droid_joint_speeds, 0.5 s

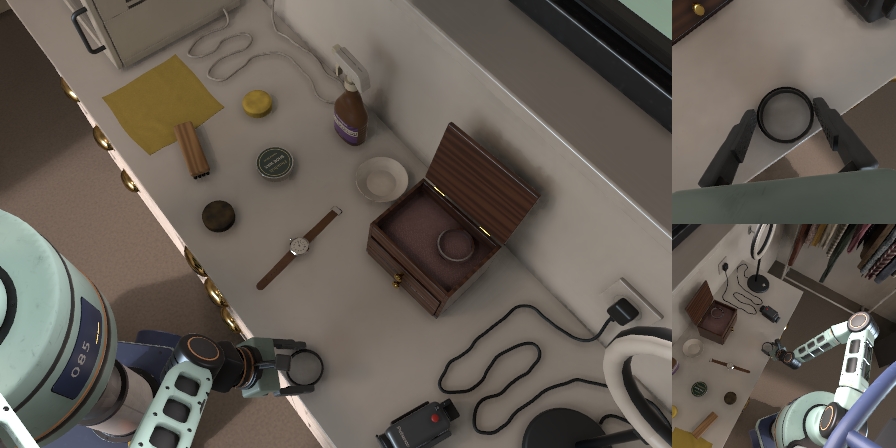R joints 43 83 36 128 -6 -52 120, 504 39 24, 67 23 -71, 32 -95 0, 67. Torso joints 289. Camera 574 -168 1066, -4 43 -90, 99 12 1

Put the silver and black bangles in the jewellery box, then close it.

[-0.30, -0.34, 0.22, -0.06, 0.42, 0.23, -0.03, 0.29, 0.000]
